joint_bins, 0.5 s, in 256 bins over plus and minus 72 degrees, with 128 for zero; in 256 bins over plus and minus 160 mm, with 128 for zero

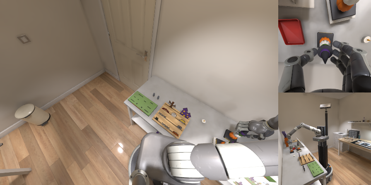R joints 76 62 27 73 -47 61 -122, 396 -582 148, 0 -1 -100, 44 90 0, 48, tips 0 -36 176, 30 34 178, 0 36 179, -30 33 177. Torso joints 902. Base. Camera 10 174 961, 56 14 -81, 25 -97 0

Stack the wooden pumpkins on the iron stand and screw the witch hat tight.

117 124 109 128 151 123 220 53 128 132 127 128 126 127 128 125 128 128 125 128 128 128 128 128
